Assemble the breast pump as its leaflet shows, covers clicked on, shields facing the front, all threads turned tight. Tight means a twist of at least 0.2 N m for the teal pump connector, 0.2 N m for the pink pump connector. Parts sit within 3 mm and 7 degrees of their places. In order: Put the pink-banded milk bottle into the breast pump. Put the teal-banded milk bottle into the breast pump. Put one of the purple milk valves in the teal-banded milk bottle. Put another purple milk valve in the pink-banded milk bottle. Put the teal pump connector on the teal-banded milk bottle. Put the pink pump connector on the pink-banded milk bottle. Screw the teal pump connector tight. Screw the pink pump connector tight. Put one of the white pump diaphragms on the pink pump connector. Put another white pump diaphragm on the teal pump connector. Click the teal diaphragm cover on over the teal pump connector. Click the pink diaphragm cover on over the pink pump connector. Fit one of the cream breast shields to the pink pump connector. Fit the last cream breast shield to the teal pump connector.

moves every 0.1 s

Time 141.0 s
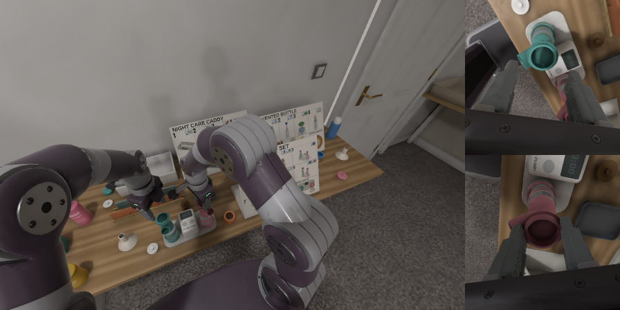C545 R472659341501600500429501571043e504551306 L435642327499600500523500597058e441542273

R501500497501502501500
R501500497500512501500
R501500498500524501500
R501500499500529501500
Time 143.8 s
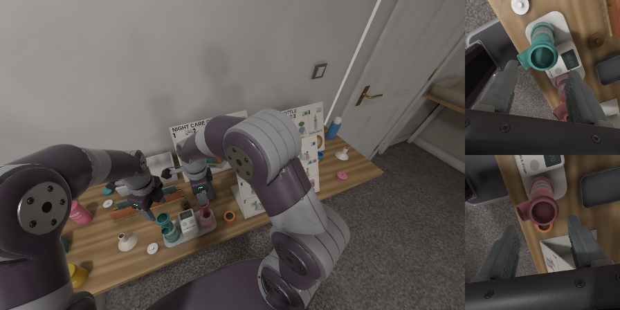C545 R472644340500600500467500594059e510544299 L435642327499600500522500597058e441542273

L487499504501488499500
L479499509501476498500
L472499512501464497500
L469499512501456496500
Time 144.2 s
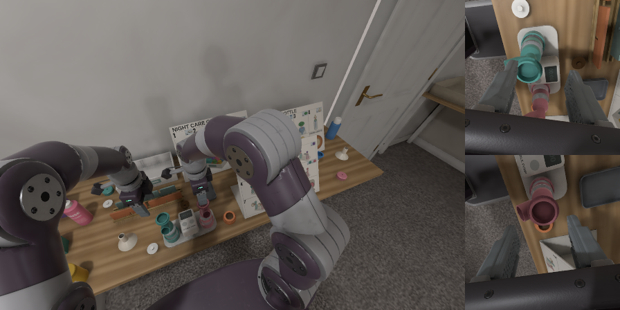C545 R472644340500600500467500594059e510544299 L425642331503600502481499598058e437543275

L469499512501451495500
L470499513501448495500
R501499499 L470499513501448495500
L469499513501449495500
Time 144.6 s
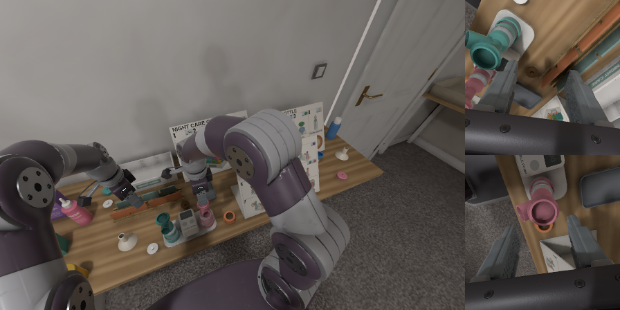C545 R472644340500600500467500594059e510544299 L411642337508599508418502557058e430546279

L469499513500449494500
L470499513500449494500
L469499514500449493500
L469499514501449493500
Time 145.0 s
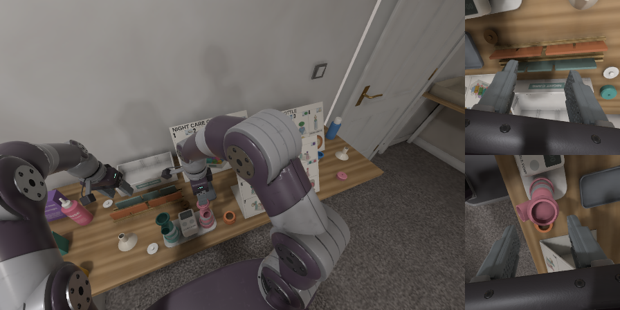C545 R472644340500600500467500594059e510544299 L398642343510598515402513485058e422550282

L469498514501449492500
L469498513501449491500
L468499513501449491503
L469501513501450491500
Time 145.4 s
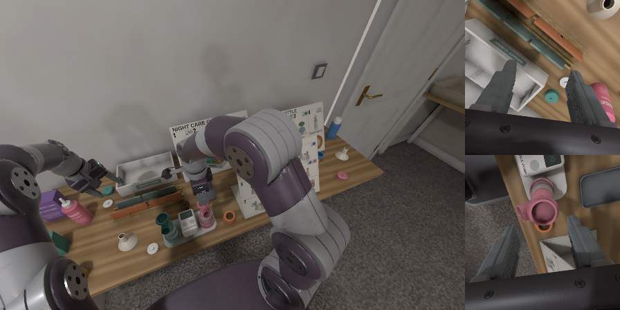C545 R472644340500600500467500594059e510544299 L384642349509597523442524422061e415555284

L471503513501449490500
L474509512502449489500
L476516510503449489500
L479522509503450488500
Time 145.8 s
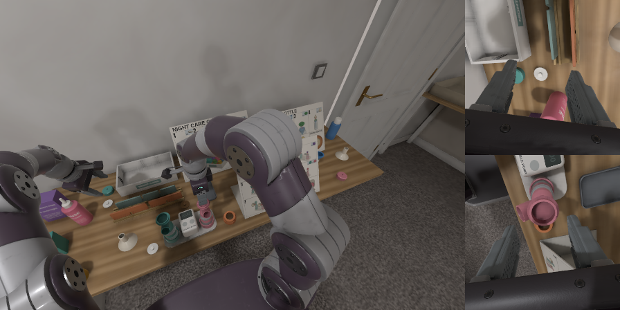C545 R472644340500600500467500594059e511544299 L372647354505595531515530406061e409560287

L481526508504450488500
L482528508505450488500
L482527508505450488500
L482527508506450487500
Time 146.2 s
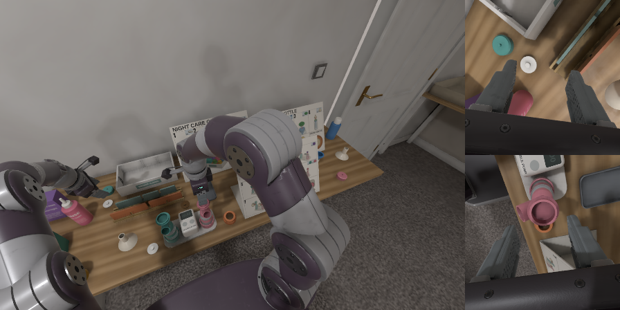C545 R472644340500600500467500594059e511544299 L363659357497592538580525445061e404568290

L482528507507450486500
L481528507508451487500
L481528508508453487500
L481530508508460489500
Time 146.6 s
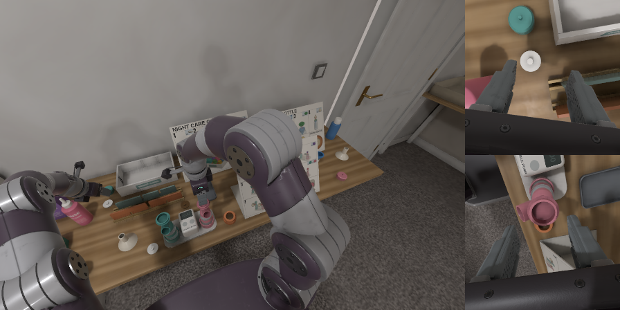C545 R472644340500600500467500594059e511544299 L355672361487589543599508513061e399577293

L481530507506469492500
L485525506504481495500
L490517505503491498500
L496508502
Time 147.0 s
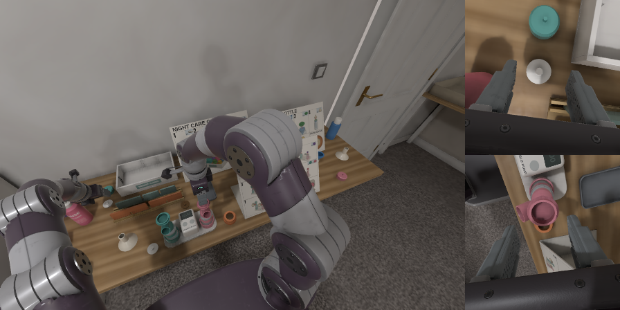C545 R472644340500600500467500594059e511544299 L348682363483588544593499538061e396588296

L500502500
L501499499500500501500
hold
hold
hold
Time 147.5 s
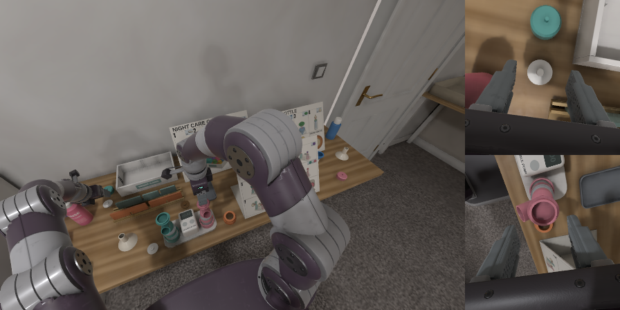C545 R472644340500600500467500594059e511544299 L348682363482588544593500538061e395589297

hold
L502498500
L503498500
hold
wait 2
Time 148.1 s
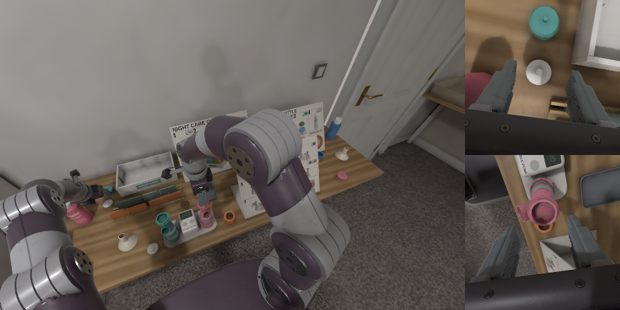C545 R472644340500600500467500594059e511544299 L348682363482588544593500538061e395588297

L500503502500500500495
L499508504
L498514507500500500495
L497518508
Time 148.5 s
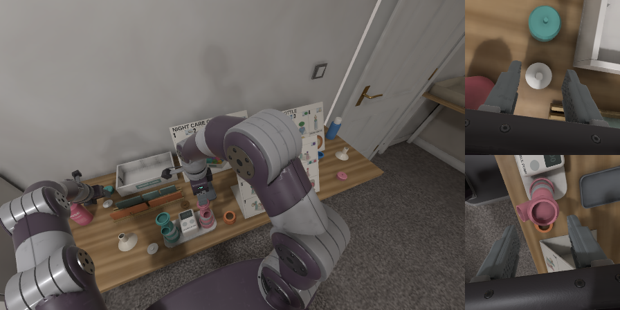C545 R472644340500600500467500594059e511544299 L348685365482588544593500538051e395593298

L498520506500500500495
L499518503
L501514500500500501495
L501510499
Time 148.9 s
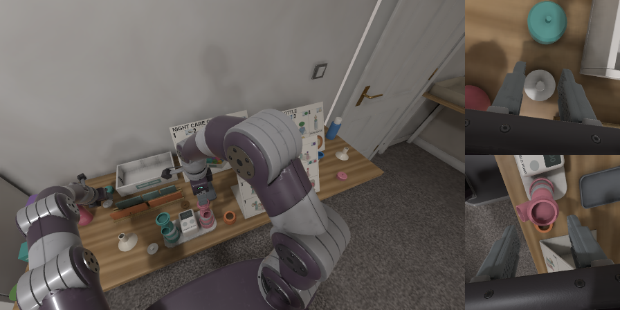C545 R472644340500600500467500594059e511544299 L347694367482588543593500538041e394601300

L501506499500500500495
L501503500
L501500500501500500495
hold
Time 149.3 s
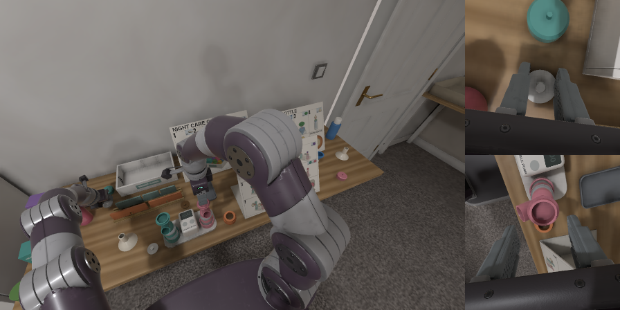C545 R472644340500600500467500594059e511544299 L347696367482588544593500538031e394603300

L501498499500500500497
L502499499500500500495
L501499499500500500495
L501499499500500500495
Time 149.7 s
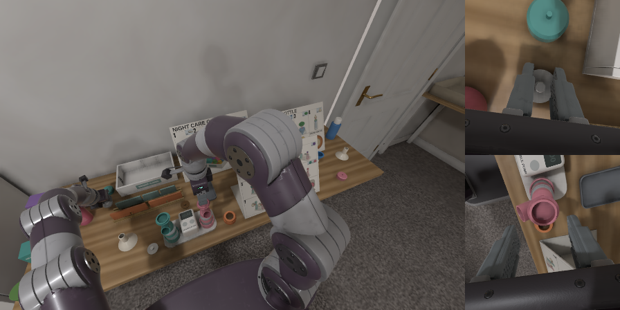C545 R472644340500600500467500594059e511544299 L347696367482588544593500538023e394603300

L501498499500500500495
L501498499500500501495
L501499499500500501495
L502499499500500500495
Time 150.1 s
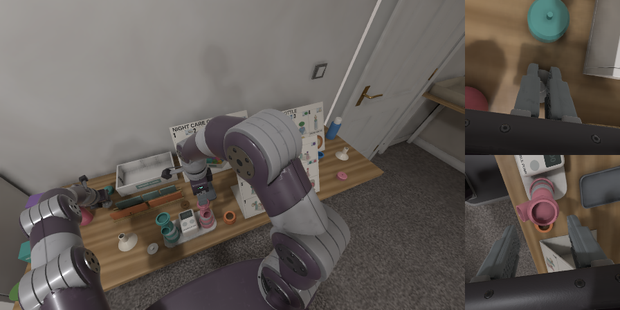C545 R472644340500600500467500594059e511544299 L347696367482588544593501538013e394603300

L502499499500500500496
L501499500
L501499500500500500497
L501499499500500500497
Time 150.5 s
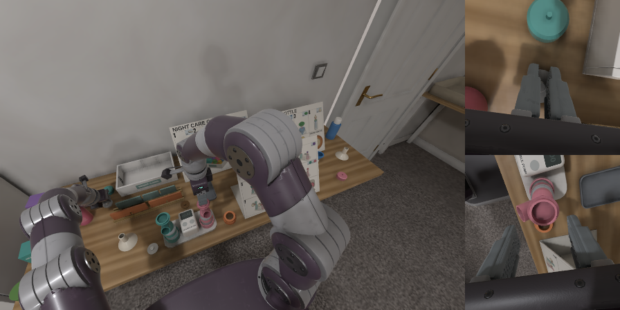C545 R472644340500600500467500594059e511544299 L347696367482588543593500538012e394603300

L501499499500500500497
L501499499500500500505
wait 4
R506497503499504503500 L501493499
R513495507498508506500 L502485499
R521492512497514511500 L504473499500501500500
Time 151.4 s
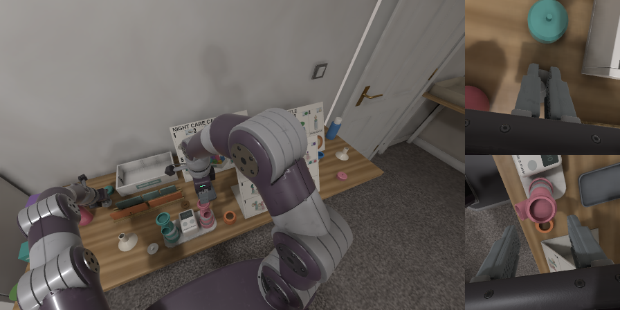C545 R475643341496600499472500596059e513544299 L347693367482588544593500538012e394601300

R526489517496520515500 L507462498500503500500
R529488519497523517500 L511453497500507500500
R528487520498524518500 L514447497500510500500
R528487520500524518500 L515445496500512499500
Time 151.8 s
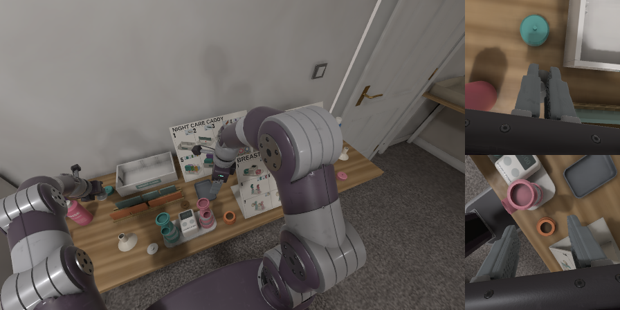C545 R485638349470596500505502600059e523542298 L350675366485588545596501529012e397585296

R528487521503525518500 L516444496499514499500
R528487522505525518500e516494493 L517445496499515499500e505481494
R528487522507525517500e513495493 L519448495500515500500e510470487
R529487524508525516500e511497493 L526456493500515500500e512466488
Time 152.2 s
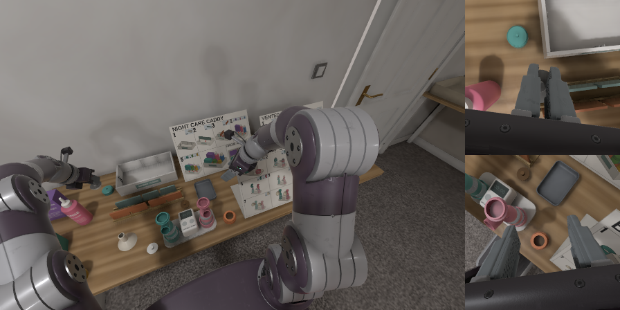C545 R496633359449584521541502591059e531540294 L357652365495588547600501509012e401571290

R530486523510524515500e509495495 L534468490500514499500e507481495
R531487522511523512500e508496497 L544482488500515499500
R530488522510520510500 L552491485500515500500
R524489517508514507500 L556496484499515500500
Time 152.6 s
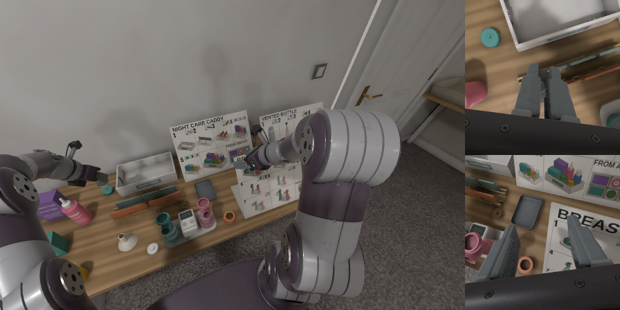C545 R509627370446568550569501573059e534539292 L375643360505588547599501488012e410560285

R516493511505508504500 L557500483499515499500
R508496506 L558500483500515499500
R502498501501501500500 L557500483500515499500
R500499499 L557500483499515499500
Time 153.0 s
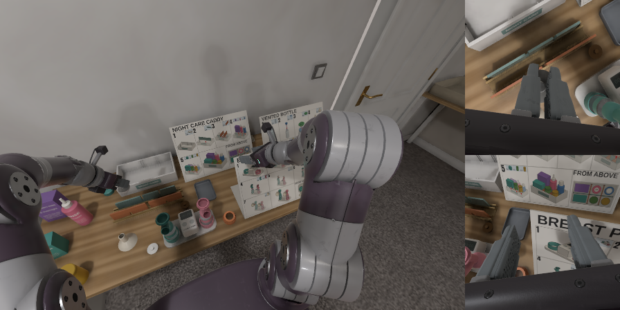C545 R513626373448564557574500567059e535539292 L399644354514588545594502467012e420552280

L556499483499515499500
L557499483500516499500
L557500483500516499500
L557499483500515499500
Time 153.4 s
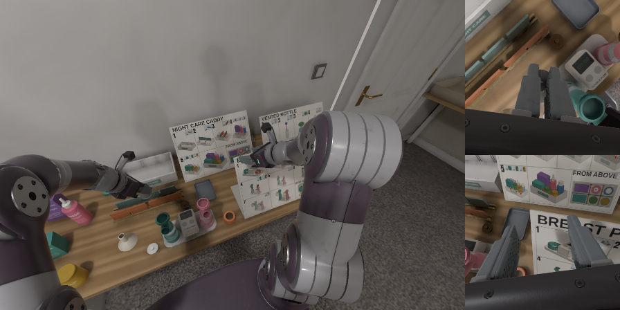C545 R513626373448564557574500567059e535539292 L423644347524588540585501447012e429547276

L556499482499515499500
L556499482499515499500
L556500482500514499500
L554499483500511499500
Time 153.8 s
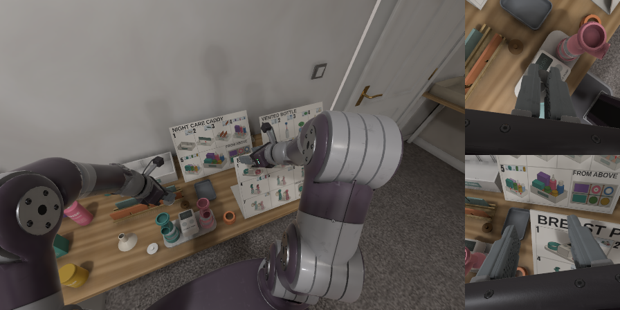C545 R513626373448564557574500567059e535539292 L447644340532589534572501431012e438545272

L548499485500507499500
L538499488500504499500
L525499491500502499500
L512499495
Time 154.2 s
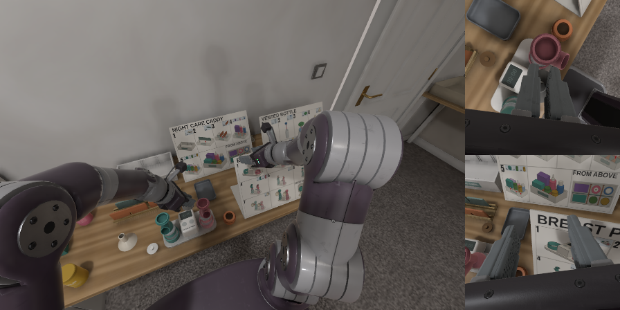C545 R513626373448564557574500567059e535539293 L463644336534588532567501426012e444543269

hold
hold
hold
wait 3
L499500499
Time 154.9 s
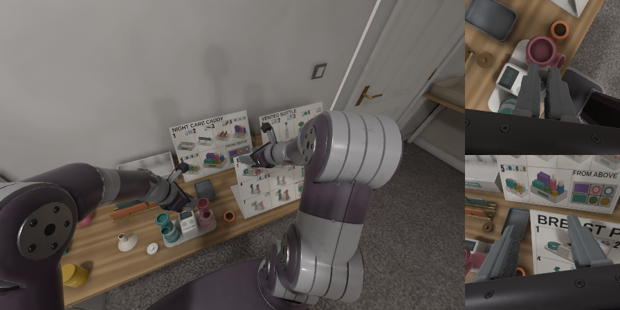C545 R513626373448564557574500567059e535539293 L464644335535588532567500426012e444543269

hold
hold
hold
L504502503
L509504508
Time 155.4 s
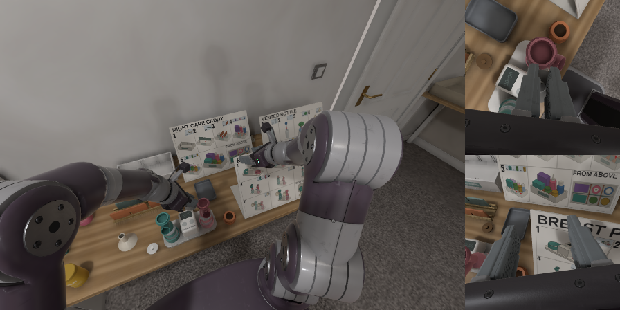C545 R513626373448564557574500567059e535539293 L465645337535588531567500426012e444544270

L515507514
L519510518
L517513516
L512513511
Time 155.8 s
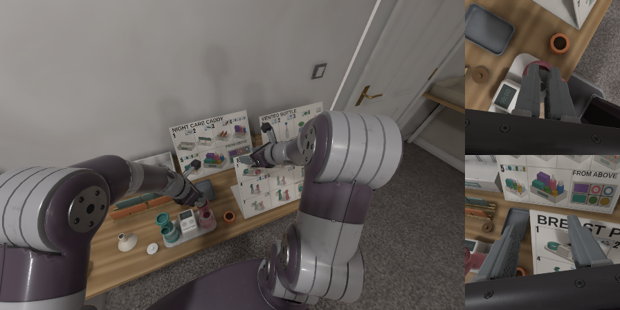C545 R513626373448564557574500567059e535539292 L472650343534589531567500425012e447548277

L506511504
L501509500
L499508499
L499506499
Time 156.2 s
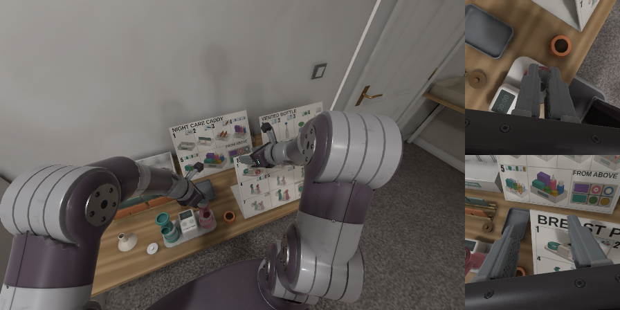C545 R513626373448564557574500567059e535539292 L473654345535588532567500426012e448551281

L500505499
L500504498
hold
hold
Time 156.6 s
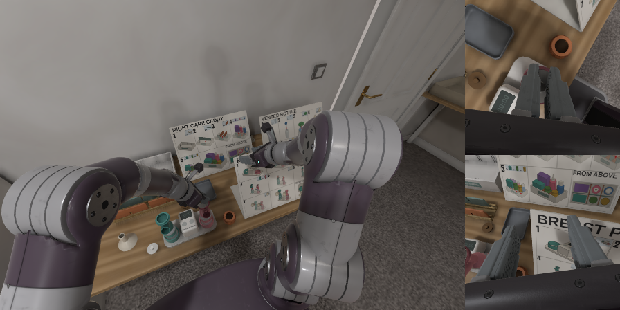C545 R513626373448564557574500567059e535539293 L473654345535588532567501426012e448551281

L499503499499500500514
L500502499
L500496499
L499491498
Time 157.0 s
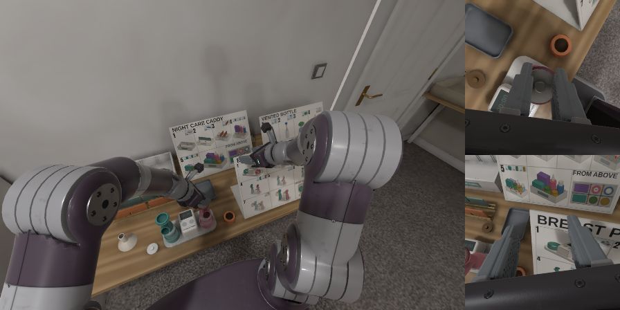C545 R513626373448564557574500567059e535539292 L473654344535588531567500426026e448551281

L497484497501500500500
L496478495
L494473493
L492472492
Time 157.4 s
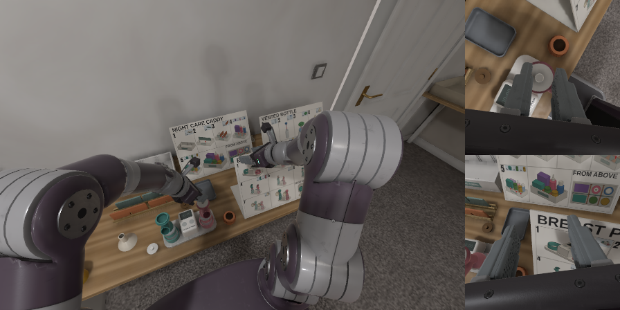C545 R513626373448564557574500567059e535539292 L471644342535588532567501426026e447546275

L493478492
L495485494
L497492496
hold
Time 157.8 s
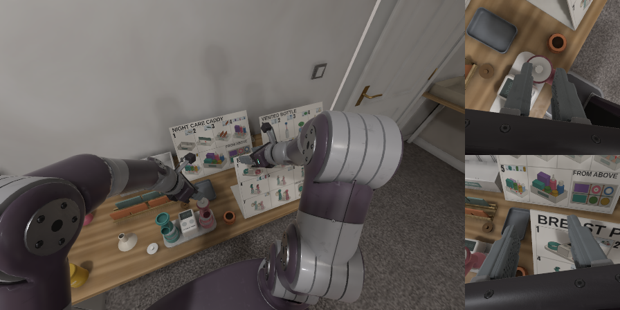C545 R513626373448564557574500567059e535539293 L469639341535588532567501426026e446543270

hold
hold
L493499497500499500500
L483499493501498500503
L470499488501495499500
